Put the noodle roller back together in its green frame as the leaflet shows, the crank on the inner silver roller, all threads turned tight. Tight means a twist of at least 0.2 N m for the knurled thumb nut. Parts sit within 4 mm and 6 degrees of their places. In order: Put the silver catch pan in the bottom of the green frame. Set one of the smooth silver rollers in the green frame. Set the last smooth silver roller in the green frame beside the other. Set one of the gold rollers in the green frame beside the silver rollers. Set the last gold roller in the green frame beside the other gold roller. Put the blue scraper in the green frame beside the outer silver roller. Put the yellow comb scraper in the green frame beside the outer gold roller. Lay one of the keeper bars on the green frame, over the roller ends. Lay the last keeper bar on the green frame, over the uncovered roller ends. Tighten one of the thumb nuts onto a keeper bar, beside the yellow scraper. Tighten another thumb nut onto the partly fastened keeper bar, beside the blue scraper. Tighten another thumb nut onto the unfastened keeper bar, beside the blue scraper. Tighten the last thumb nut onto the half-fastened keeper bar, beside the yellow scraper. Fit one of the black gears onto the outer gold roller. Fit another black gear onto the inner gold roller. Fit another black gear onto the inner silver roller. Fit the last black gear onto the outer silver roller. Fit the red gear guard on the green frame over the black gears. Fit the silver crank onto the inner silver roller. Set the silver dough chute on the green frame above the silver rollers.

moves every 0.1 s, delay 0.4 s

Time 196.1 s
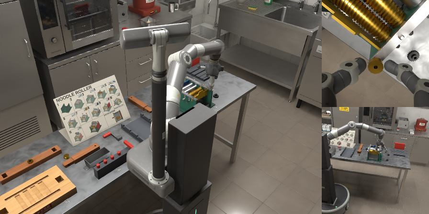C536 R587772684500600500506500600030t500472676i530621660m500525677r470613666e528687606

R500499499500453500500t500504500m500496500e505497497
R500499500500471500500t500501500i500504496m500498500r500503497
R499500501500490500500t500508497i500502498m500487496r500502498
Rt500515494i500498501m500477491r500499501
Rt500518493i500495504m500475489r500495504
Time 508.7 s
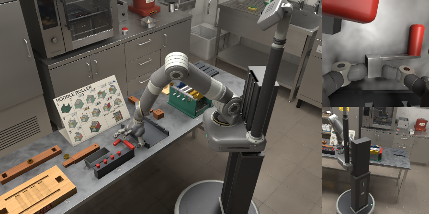C536 R459813588471596504424474560021t500475658i530594676m500519660r470595676e520663551

Ri500516489r500515489
Rt500498501i500511491r500510492
Ri500507494r500507494
R500499500
R500495500i500502498r500502498
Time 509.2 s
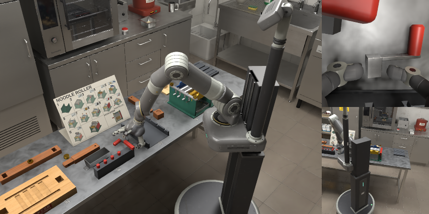C536 R459813588471596504424474560035t500470657i530613667m500528660r470613666e520663551

R498490500500500499500
R493485501500500498500t500501500
R488482501500500496500
R481481503500500493500
R474483504500500491500
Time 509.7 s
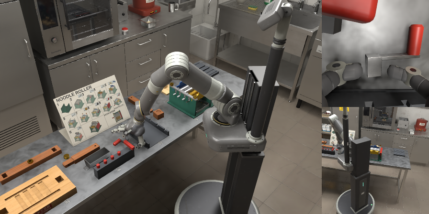C536 R459811588471596504424474560037t500468658i530624658m500528660r470624658e521662550

R470489505500500490500
R470495506500500490500
R474501506500500491500
R481504504500500493500
R490503502
